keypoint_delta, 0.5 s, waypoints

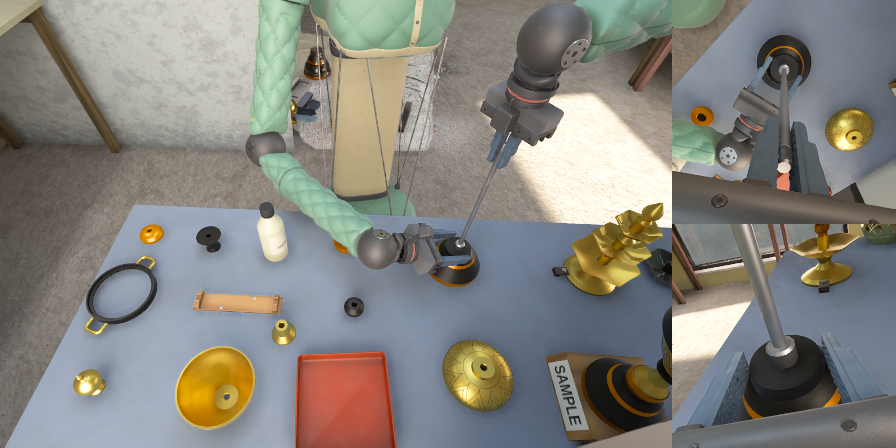R 285 716 502, 94 25 21, 22 0 -98, 63. L 291 442 503, -1 100 0, 53 0 -85, 10. Base. Camera 792, 0 78 62, 100 0 0

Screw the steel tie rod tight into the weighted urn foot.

R500501500502501490497501509 L500500500522500501478500500 B500500500
